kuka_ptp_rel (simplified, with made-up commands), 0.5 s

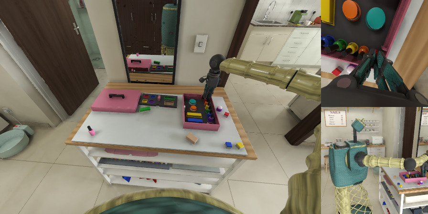R joints 102 58 74 93 96 84 -44, 788 -414 84, -1 0 -100, 98 -22 0, 9. Torso joints 583. Base. Head -7 43. Camera 133 -11 617, 73 -9 -68, -12 -99 0

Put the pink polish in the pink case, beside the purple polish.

PTP_REL {A1 0.18, A2 0.07, A3 0.04, A4 0.06, A5 0.00, A6 0.10, A7 -0.01}
GRIP(20.0)
